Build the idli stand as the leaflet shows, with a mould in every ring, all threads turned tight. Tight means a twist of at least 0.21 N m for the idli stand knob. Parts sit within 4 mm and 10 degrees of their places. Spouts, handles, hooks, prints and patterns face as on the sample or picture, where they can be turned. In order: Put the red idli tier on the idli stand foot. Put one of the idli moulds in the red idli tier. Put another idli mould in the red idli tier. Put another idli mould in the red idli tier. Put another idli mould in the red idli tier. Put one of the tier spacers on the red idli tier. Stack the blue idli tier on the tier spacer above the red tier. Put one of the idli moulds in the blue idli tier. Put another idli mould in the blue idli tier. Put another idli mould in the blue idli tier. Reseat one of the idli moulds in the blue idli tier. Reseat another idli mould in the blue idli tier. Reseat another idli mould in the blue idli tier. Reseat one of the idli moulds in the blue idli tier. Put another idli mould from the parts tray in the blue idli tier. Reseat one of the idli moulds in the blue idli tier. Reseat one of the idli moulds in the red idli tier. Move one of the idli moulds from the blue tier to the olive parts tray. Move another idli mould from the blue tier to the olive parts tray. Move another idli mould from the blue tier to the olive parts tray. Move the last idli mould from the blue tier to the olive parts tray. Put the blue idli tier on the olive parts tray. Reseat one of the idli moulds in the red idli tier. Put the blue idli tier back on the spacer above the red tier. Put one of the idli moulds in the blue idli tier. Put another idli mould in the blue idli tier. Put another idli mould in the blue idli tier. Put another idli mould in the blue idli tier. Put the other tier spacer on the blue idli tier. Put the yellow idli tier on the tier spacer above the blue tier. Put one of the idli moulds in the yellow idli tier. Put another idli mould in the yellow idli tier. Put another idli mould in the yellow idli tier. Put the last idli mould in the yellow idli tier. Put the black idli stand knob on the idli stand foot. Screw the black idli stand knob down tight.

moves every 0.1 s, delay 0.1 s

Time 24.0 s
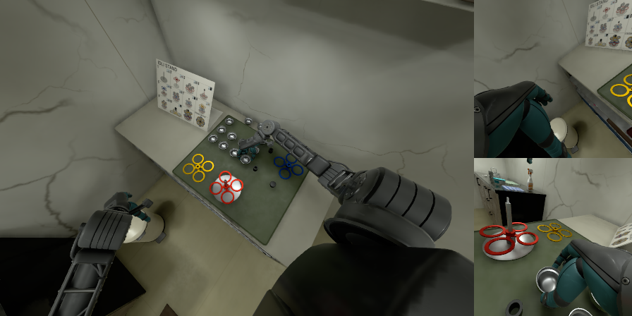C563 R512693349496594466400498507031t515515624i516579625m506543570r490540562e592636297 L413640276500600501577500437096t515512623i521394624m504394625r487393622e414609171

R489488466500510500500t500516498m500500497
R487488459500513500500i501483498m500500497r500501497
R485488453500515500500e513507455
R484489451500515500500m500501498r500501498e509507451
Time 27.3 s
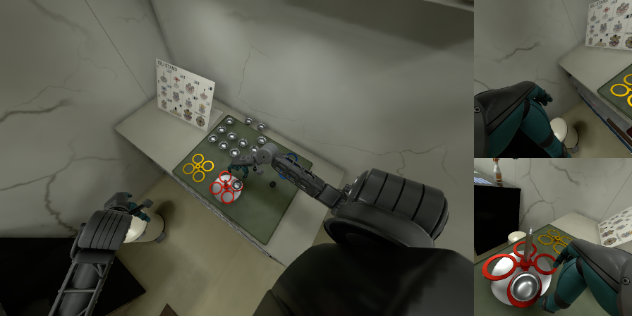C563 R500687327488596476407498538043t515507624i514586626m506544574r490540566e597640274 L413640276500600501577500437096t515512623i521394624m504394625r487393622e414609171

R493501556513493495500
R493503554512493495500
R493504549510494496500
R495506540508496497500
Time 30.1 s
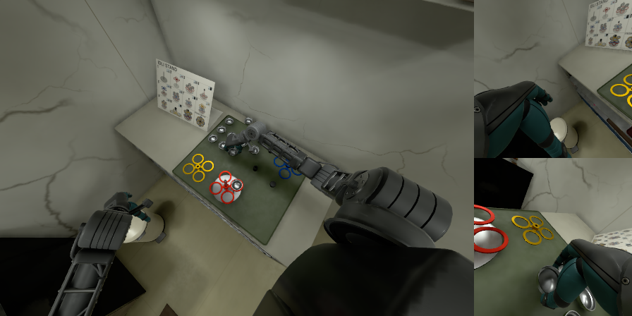C563 R494690359499600500401499516032t515514624i515577625m506544569r490541561e585638298 L413640276500600500577500437096t515512623i521394624m504394625r487393622e414609171

R479490471500484500500
R477493469500482500500m500500497r500501497
R477494468499481500500
R477496468499481500500m500500497r500501498
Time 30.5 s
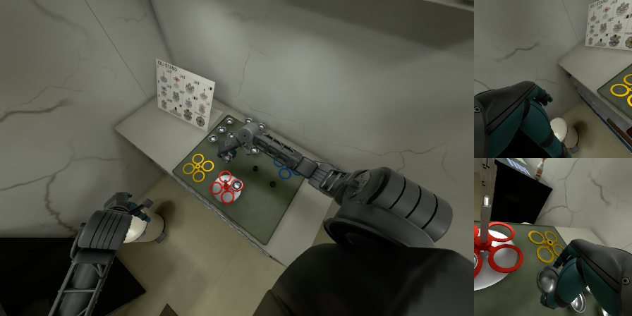C563 R485687347499600501400499494032t515514624i515577625m507544566r490541558e583638300 L413640276500600500577500437096t515512623i521394624m504394625r487393622e414609171

R478496468499481501500
R479497468500481501500
R480496468500481500500m500501499r500501499
R482496467500481500500
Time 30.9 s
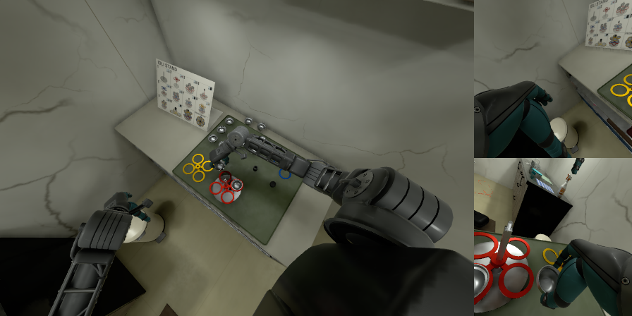C563 R477685335498600500405498468032t515514624i515577625m507544564r490542557e578638302 L413640276500600500577500437096t515512623i521394624m504394625r487393622e414609171

R484496466499482500500
R489497468499484500500
R494498470500487500500e493503496
R500498471500488500500
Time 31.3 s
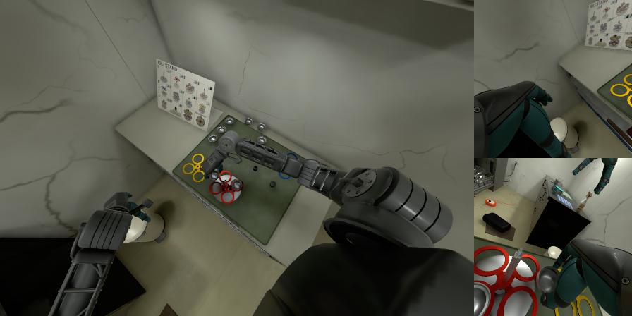C563 R471684321499600499416498446033t515514624i515577625m507545563r490543556e572638303 L413640276500600500577500437096t515512623i521394624m504394625r487393622e414609171

R504500470500488500500
R506503474499490500500
R505507481500493500500
R503506489500496500500
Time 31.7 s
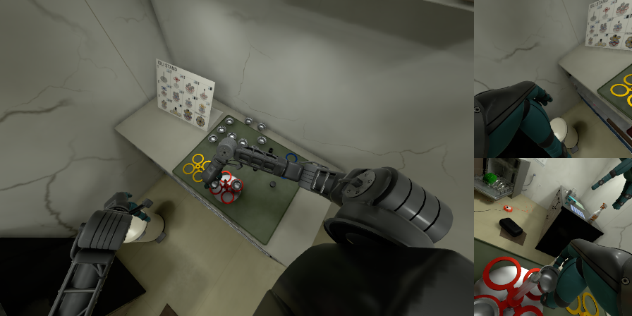C563 R472684311499600499425498434033t515514624i515577625m507545563r490543556e573639301 L413640276500600500577500437096t515512623i521394624m504394625r487393622e414609171

hold
hold
hold
R500508501
R501516501
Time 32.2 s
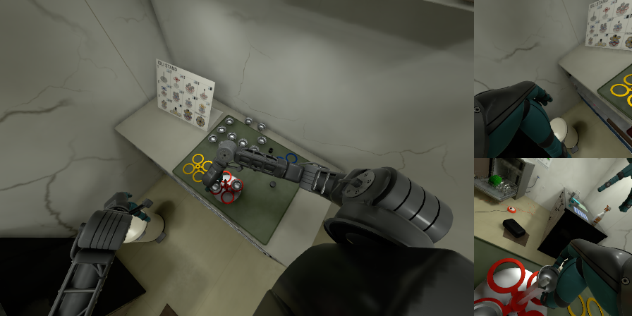C563 R473685309499600499426498432033t515514624i515577625m507545563r490543556e573639300 L413640276500600500577500437096t515512623i521394624m504394625r487393622e414609171

R501518501
R501515500t501513498i502488498
R500509500t500504500i500496500
R500504500t500499500i500501500
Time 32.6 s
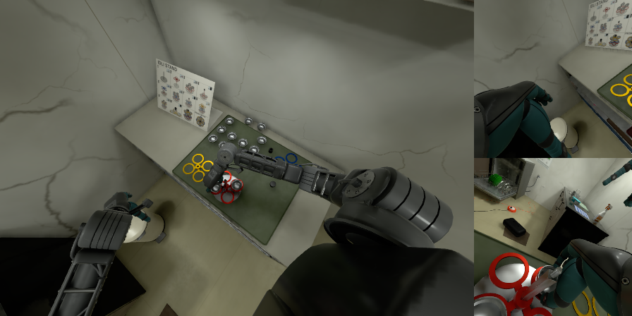C563 R473692309499600499426498432033t515514624i515577625m507545563r490543556e573640300 L413640276500600500577500437096t515512623i521394624m504394625r487393622e414609171

Rt500497500i500503500
Rt500495500i500505500
Rt500494500i500506500m500499505r500498504
Ri500504500m500498507r500497506
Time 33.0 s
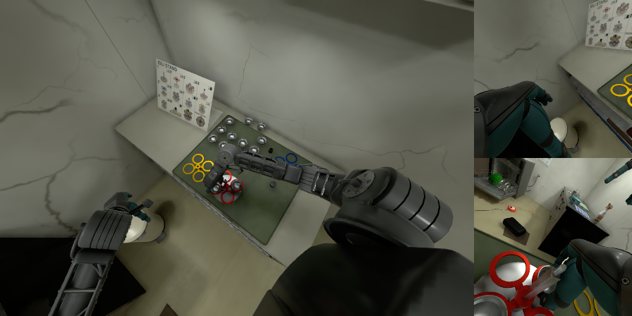C563 R473692309499600499426498432037t515511624i515581625m507545563r490543556e573640299 L413640276500600500577500437096t515512623i521394624m504394625r487393622e414609171

Rt500498500m500498508r500497507
Rt500501500m500500506r500499506
hold
R500497500t500499500i500501500m500501502
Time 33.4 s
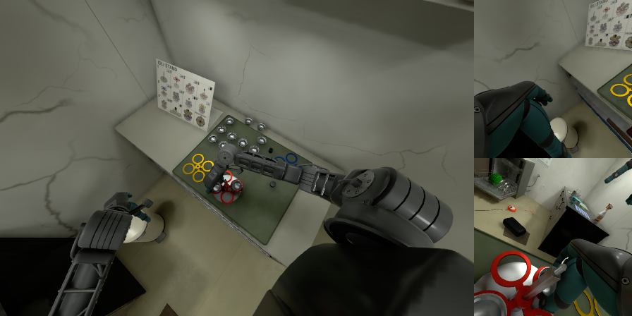C563 R473693309499600499426498432042t515507624i515585625m507543572r490539563e573640299 L413640276500600500577500437096t515512623i521394624m504394625r487393622e414609171

R500491501t500499500r500501501
R500487505500501500500m500500501
R501487513500503500500
R502491523500506500500
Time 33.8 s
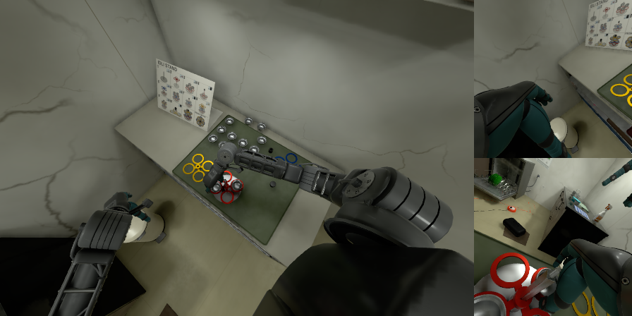C563 R473690310499600499426498433043t515507624i515586625m506544574r490540565e573639300 L413640276500600500577500437096t515512623i521394624m504394625r487393622e414609171

R503494533500509500500
R504497542500513500500
R505499548500516499500
R506500551500519499500
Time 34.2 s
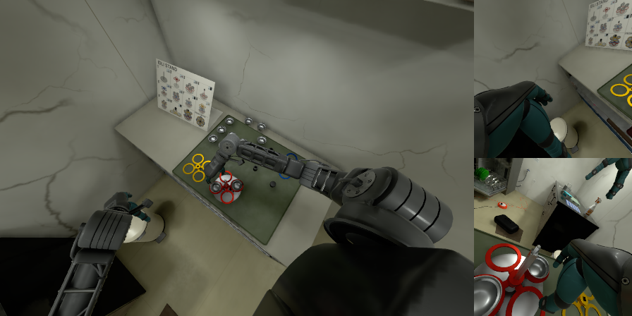C563 R474687322499600499419498442043t515507624i515586625m506544574r490540566e574638303 L413640276500600501577500437096t515512623i521394624m504394625r487393622e414609171

R505501550500519499500e497498504
R505501549501519500500
R504502547501519500500
R505502548501519500500
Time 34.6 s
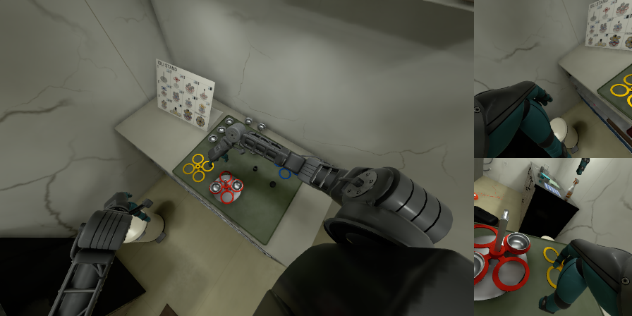C563 R476687342499600499406499465043t515507624i515586625m506544574r490540566e573636306 L413640276500600500577500437096t515512623i521394624m504394625r487393622e414609171

R505502550500519499500
R505503550500518499500
R504503548501516500500
R504505539501512500500
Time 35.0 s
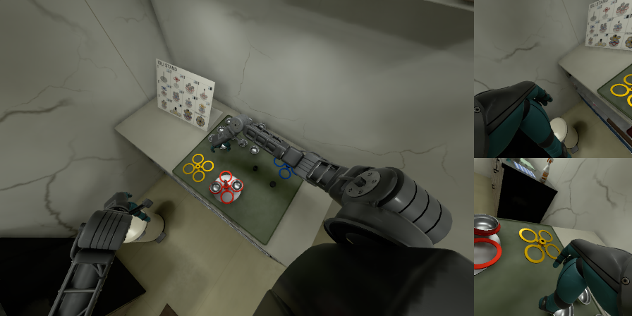C563 R478688362500600499400500490043t515507624i515586625m506544574r490540566e569634310 L413640276500600501577500437096t515512623i521394624m504394625r487393622e414609171

R503507529501508500500
R502507517501505500500
hold
hold
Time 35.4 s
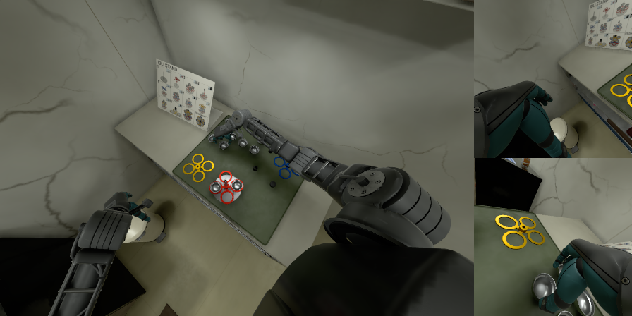C563 R479690375500600500400500504043t515507624i515586625m506544574r490540566e565632313 L413640276500600501577500437096t515512623i521394624m504394625r487393622e414609171

R500500500
hold
R500501500
R500507500
R501514501500500501500
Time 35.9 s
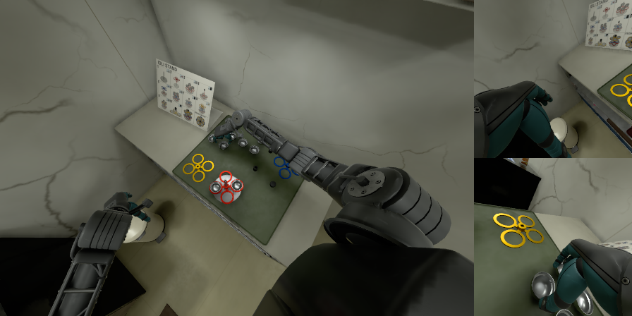C563 R479691375500600500400500504043t515507624i515586625m506544574r490540566e565632313 L413640276500600500577500437096t515512623i521394624m504394625r487393622e414609171

R501516501
R501514500500500501500t500505500i500495500
R500509500
R499506500i500495500
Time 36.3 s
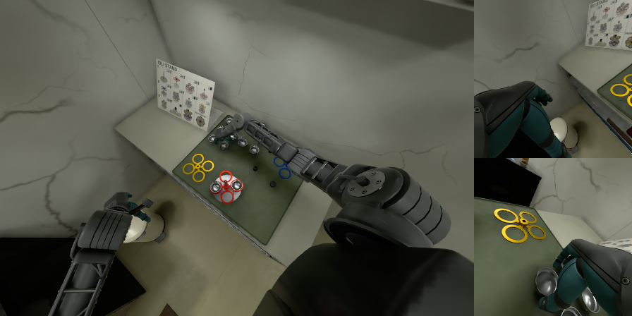C563 R480696375499600500400499504042t515508624i515585625m506544574r490540566e563633312 L413640276500600500577500437096t515512623i521394624m504394625r487393622e414609171

Rt500504500i500495500
Ri500495500
Rt500499500i500499500
Rt501505500i501495500m500500499
R500495500t500512499i501489499m500500497r500500497
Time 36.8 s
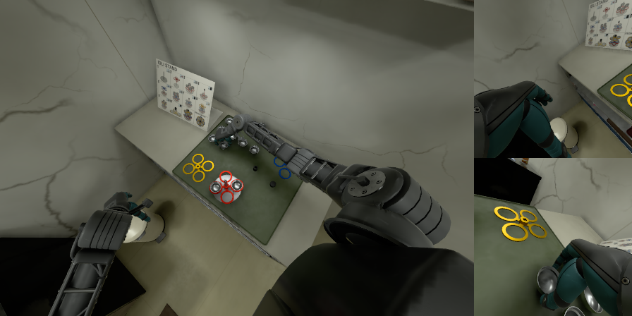C563 R480698375498600500400498504035t515511624i515579626m506544574r490540566e563633312 L413640276500600500577500437096t515512623i521394624m504394625r487393622e414609171

R501490499t501517498i502484497
R501486495m500500497r500500497
R501487489500499500500t501517498i501483497m500500497r500500497
R502488480500498500500t501518498m500500497
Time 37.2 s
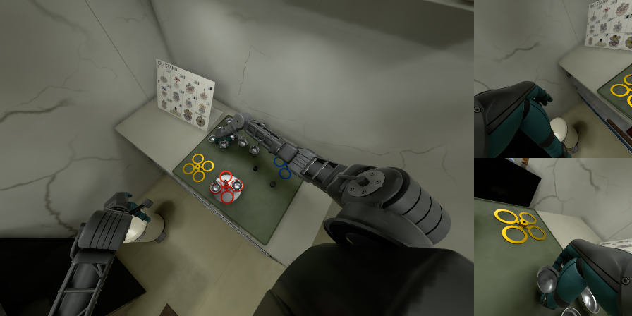C563 R480695374498600500400498504033t515513624i515577625m507544571r490540563e564633312 L413640276500600501577500437096t515512623i521394624m504394625r487393622e414609171

R503489473500497500500m500500497r500500497
R505489464499496500500m500500497r500501497
R505490457499495500500
R505490451500494500500m500500497r500501498
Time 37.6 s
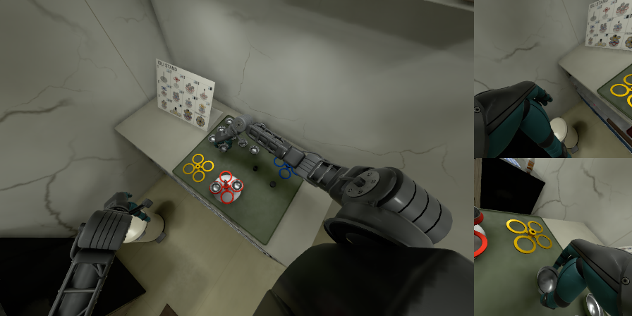C563 R481690364498600500400498500032t515513625i514577625m507544567r490541559e572635308 L413640276500600500577500437096t515512623i521394624m504394625r487393622e414609171

R505491448500493500500
R505491448499493500500m500501497r500501498e522506478
R505492449499494500500
R504494453499495500500
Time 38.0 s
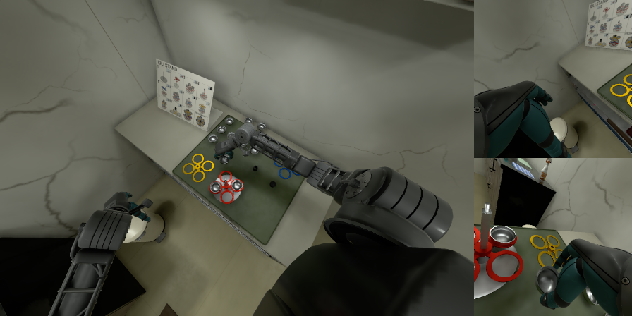C563 R483686344498600500400498491032t515513625i514577625m507544564r490542557e582638300 L413640276500600500577500437096t515512623i521394624m504394625r487393622e414609171

R504497459500496500500
R503500469500497500500
R502503478500498500500
R501503489
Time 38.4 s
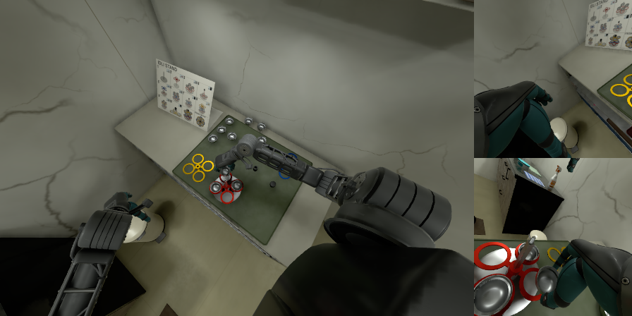C563 R485684327498600500401498486033t515513625i514577625m507545563r490543556e588639293 L413640276500600500577500437096t515512623i521394624m504394625r487393622e414609171

R500501497499499500500
hold
hold
hold
